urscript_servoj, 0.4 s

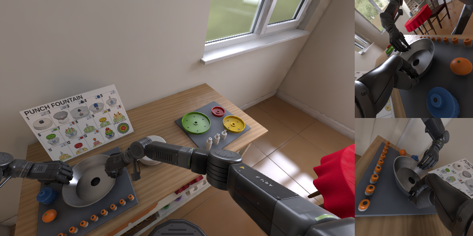R joints 52 -12 -86 56 87 -39 -48, 337 279 813, -3 21 -98, -15 97 21, 0, tips 17 39 124, 22 53 126, 3 55 125, -12 55 121, -27 55 109. L joints 3 51 9 61 96 -98 -109, 305 489 814, 3 -21 -98, -14 97 -21, 0, tips 15 -39 124, 21 -52 125, 5 -54 125, -12 -54 122, -27 -51 109. Torso joints 365. Base. Head 0 46. Camera 74 6 1458, 69 0 -72, 0 -100 0
servoj([0.9031, -0.2052, -1.4986, 0.9852, 1.5128, -0.6779, -0.8365]) # right
rq_move(255) # right
set_thumb([0.017, 0.039, 0.124]) # right
set_index([0.022, 0.053, 0.126]) # right
set_middle([0.003, 0.055, 0.125]) # right
set_ring([-0.012, 0.055, 0.121]) # right
set_little([-0.027, 0.055, 0.109]) # right
servoj([0.0576, 0.8867, 0.1569, 1.0730, 1.6794, -1.7175, -1.9060]) # left
rq_move(255) # left
set_thumb([0.015, -0.039, 0.124]) # left
set_index([0.021, -0.052, 0.125]) # left
set_middle([0.005, -0.054, 0.125]) # left
set_ring([-0.012, -0.054, 0.122]) # left
set_little([-0.027, -0.051, 0.109]) # left
set_torso([0.365])
set_base([0.000, 0.000, 0.0000])
set_head([0.0006, 0.7999])

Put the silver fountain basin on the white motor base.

servoj([0.9857, -0.0348, -1.4826, 1.1707, 1.5374, -0.7155, -0.7584]) # right
set_thumb([0.019, 0.069, 0.109]) # right
set_index([0.019, 0.035, 0.117]) # right
set_middle([0.004, 0.047, 0.121]) # right
set_ring([-0.012, 0.053, 0.120]) # right
servoj([0.1350, 0.8554, 0.1027, 1.2448, 1.6603, -1.7024, -1.7069]) # left
rq_move(254) # left
set_thumb([0.019, -0.070, 0.108]) # left
set_index([0.019, -0.037, 0.118]) # left
set_middle([0.005, -0.045, 0.121]) # left
set_ring([-0.012, -0.050, 0.120]) # left
set_torso([0.366])
set_base([0.000, 0.000, -0.0001])
